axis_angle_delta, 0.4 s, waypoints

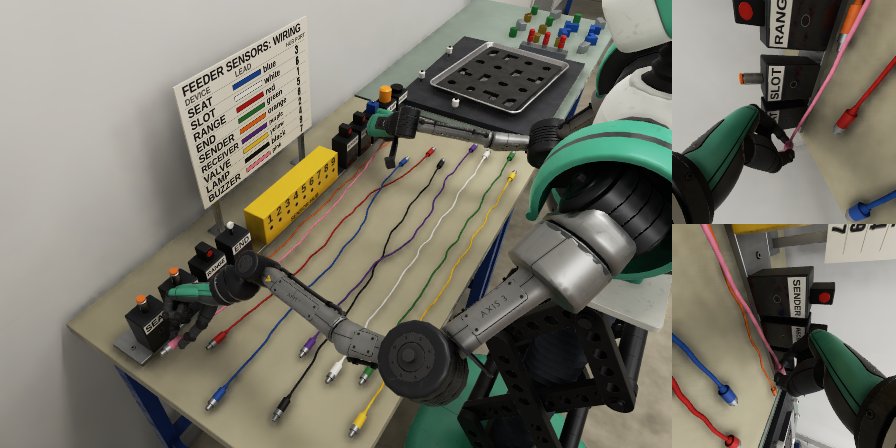R 580 -298 70, 5 -72 -69, 100 8 -1, 2, tips 14 35 124, 15 60 126, 7 45 63, -10 43 56, -22 42 51. L 578 499 77, 7 71 -70, -99 11 1, 3, tips 15 -34 124, 16 -59 125, 7 -45 63, -10 -42 56, -22 -42 51. Base. Camera 55 764 840, 40 -61 -69, -84 -55 -1

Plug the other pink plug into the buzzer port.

right position: -1.1 -3.0 2.1; rotation: -0.24 0.25 0.94 15.6; gripper: 0.0; thumb: 0.1 1.3 -0.4; index: 0.2 -1.3 -0.5; middle: 0.0 0.0 0.1; ring: 0.0 0.0 0.0; little: 0.0 0.0 0.0
left position: -1.0 -9.2 1.8; rotation: 0.07 0.09 -0.99 15.3; gripper: 0.0; thumb: 0.1 -1.6 -0.6; index: 0.2 1.6 -0.6; middle: 0.0 0.0 0.0; ring: 0.0 0.1 0.1; little: 0.0 0.0 0.0
base: 0.0 0.0 0.0
